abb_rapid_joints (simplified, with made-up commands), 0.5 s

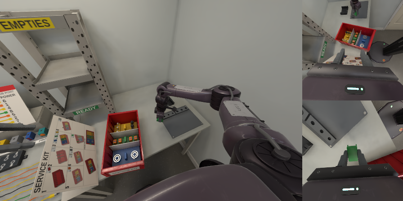R joints 69 47 -87 79 -74 -12 66, 510 -283 131, 0 -1 -100, -81 58 -1, 29. L joints 105 88 -79 119 -76 36 -136, 421 258 476, 22 -60 -77, -97 -7 -23, 50. Torso joints 927. Base. Head -24 45. Camera 129 -33 784, 64 -29 -71, -41 -91 0
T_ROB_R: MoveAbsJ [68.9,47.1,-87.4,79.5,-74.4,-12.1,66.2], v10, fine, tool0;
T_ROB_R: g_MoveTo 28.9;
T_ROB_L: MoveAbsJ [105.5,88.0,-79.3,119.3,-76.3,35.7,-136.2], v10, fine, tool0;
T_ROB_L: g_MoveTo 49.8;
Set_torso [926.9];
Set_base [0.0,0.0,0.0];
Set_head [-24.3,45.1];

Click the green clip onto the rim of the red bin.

T_ROB_R: MoveAbsJ [82.5,40.1,-102.9,102.0,-73.9,-9.1,89.3], v300, fine, tool0;
T_ROB_R: g_MoveTo 0.3;
T_ROB_L: MoveAbsJ [105.6,87.8,-79.2,119.1,-76.5,35.8,-136.2], v10, fine, tool0;
Set_torso [925.4];
Set_base [-0.1,0.1,0.0];
Set_head [-24.2,45.1];
